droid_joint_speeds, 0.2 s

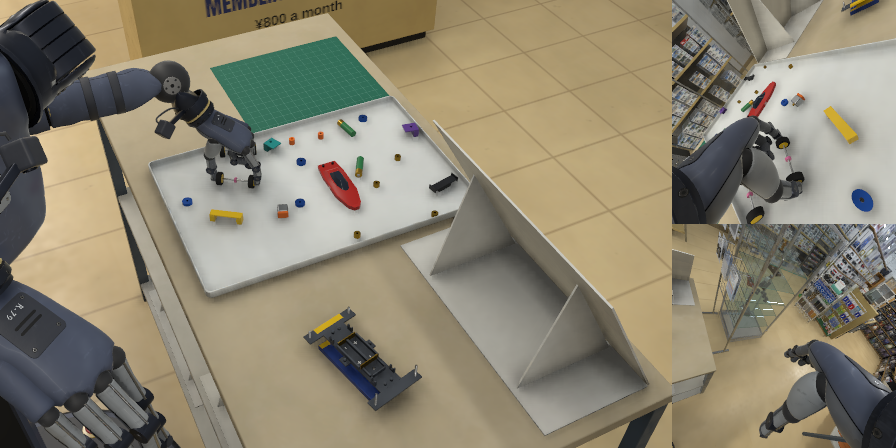R joints 112 52 -75 118 84 -97 64, 472 -189 468, 0 0 -100, 100 0 0, 96, tips 15 -12 123, 21 106 124, 4 106 125, -13 107 122, -28 104 102. L joints -49 6 60 116 65 -58 -36, 135 530 23, 0 0 -100, -96 -29 0, 43, tips 15 -8 125, 15 -88 125, 6 -44 68, -10 -40 60, -21 -40 55. Torso joints 734. Base. Camera 789 -418 1010, -30 65 -70, 91 42 0

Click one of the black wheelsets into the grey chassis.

[0.00, 0.00, 0.00, 0.00, 0.00, 0.00, 0.00, 0.00, 0.000, 0.000, 0.000, 0.000, 0.000, 0.000, 0.000, 0.000, 0.000, 0.000, 0.000, 0.000, 0.000, 0.000, 0.000, -0.05, 0.02, 0.07, 0.11, 0.03, -0.07, 0.09, 0.70, 0.000, 0.000, 0.000, 0.000, 0.000, 0.000, 0.000, 0.000, -0.007, 0.000, -0.002, -0.006, -0.002, -0.001, -0.005, 0.000, 0.000, 0.000, 0.00]
